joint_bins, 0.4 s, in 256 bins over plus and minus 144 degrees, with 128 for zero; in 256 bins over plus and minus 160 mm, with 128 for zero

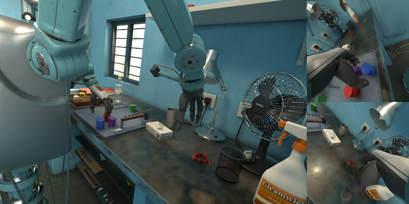R joints 24 147 -57 127 -1 15 118, 302 -500 206, 0 0 -100, 100 0 0, 96, tips 15 -12 123, 21 106 124, 4 106 125. L joints 54 22 -64 130 48 -84 21, 327 -24 88, 0 0 -100, -38 92 0, 61, tips 16 -9 125, 21 -85 125, 4 -84 125. Torso joints 329. Base. Camera -135 -672 376, 79 56 -25, 60 -79 13

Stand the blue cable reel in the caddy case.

128 128 128 128 128 128 128 255 128 128 128 128 128 128 128 128 128 127 126 126 127 125 128 129 160 128 128 128 128 128 128 128 128 128 128 128 128 128
